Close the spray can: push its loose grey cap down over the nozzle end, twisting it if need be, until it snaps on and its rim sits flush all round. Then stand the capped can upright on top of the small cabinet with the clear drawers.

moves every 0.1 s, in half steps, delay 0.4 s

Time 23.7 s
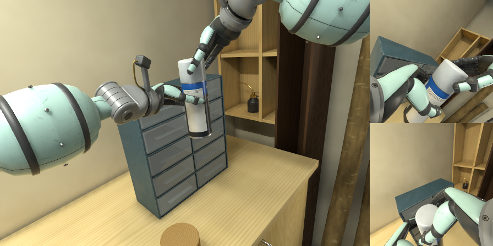C521 R505517389437577509514500599083t515497625i522596626m503595626r488596621e601517329 L503538388589535529531500405060t514490625i521416625m504415625r487417622e416528282

R581460483 L469432527500488500500
R578462486 L461420535500484500500
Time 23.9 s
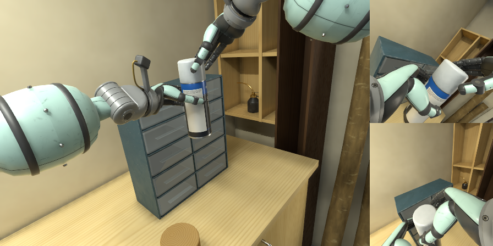C521 R510515388437577509514500599083t515498625i522596626m503595626r488596621e606517329 L502538388589534530532500405060t514490625i521416625m504415625r487417622e416528282

R564468486 L458414537500482500500t504476497i499514499
R550474488 L458414542500482500500
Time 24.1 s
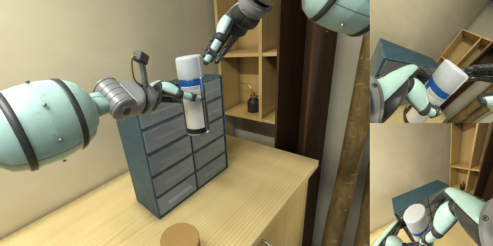C521 R519511387436577509514499599083t515498625i522596626m503595626r488596621e612516328 L501533391588534533535500406060t514490625i521416625m504415625r487417622e417526282

R526486492 L455418543502482501500
R509496495 L451426547502480501500
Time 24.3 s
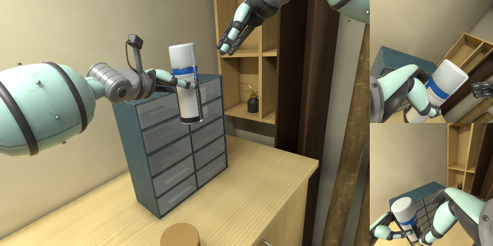C521 R528506386436577509514499599083t515498625i522596626m503595626r488596621e619515327 L496525395586535538540500408060t514490625i521416625m504415625r487417622e419522283

L442446556501476498500
L437466563501474498500
